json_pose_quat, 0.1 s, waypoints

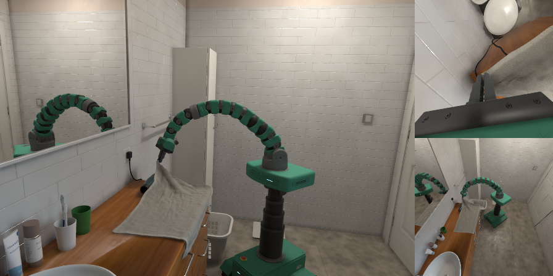R 665 -390 307, 30 -19 -94, -45 84 -31, 4. Camera 1345 1153 799, -55 -81 -20, -83 55 3
{"arm": {"position": [0.665, -0.390, 0.307], "rotation": [0.123, -0.253, 0.951, -0.130], "gripper": 0.004}}

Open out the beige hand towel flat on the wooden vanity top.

{"arm": {"position": [0.680, -0.428, 0.287], "rotation": [0.147, -0.189, 0.959, -0.149], "gripper": 0.000}}
